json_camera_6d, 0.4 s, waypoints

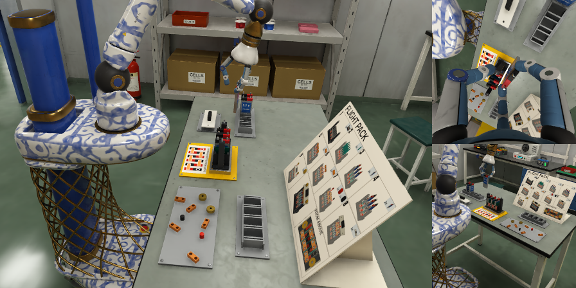R 65 -205 1140, -29 78 55, 94 35 0, 44, tips 0 -26 144, 29 13 146, -29 13 146. Base. Camera 658, 4 -85 -53
{"arm": {"position": [0.065, -0.205, 1.140], "rotation": [0.191, -0.518, 0.834, 0.939, 0.345, 0.000], "gripper": 0.044, "thumb": [0.000, -0.026, 0.144], "index": [0.029, 0.013, 0.146], "middle": [-0.029, 0.013, 0.146]}, "base": [0.000, 0.000, 0.000]}

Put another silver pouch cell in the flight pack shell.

{"arm": {"position": [0.043, -0.187, 1.073], "rotation": [0.844, -0.257, 0.471, 0.507, 0.669, -0.543], "gripper": 0.029, "thumb": [0.000, -0.026, 0.144], "index": [0.019, 0.011, 0.143], "middle": [-0.018, 0.010, 0.143]}, "base": [0.000, 0.000, 0.000]}
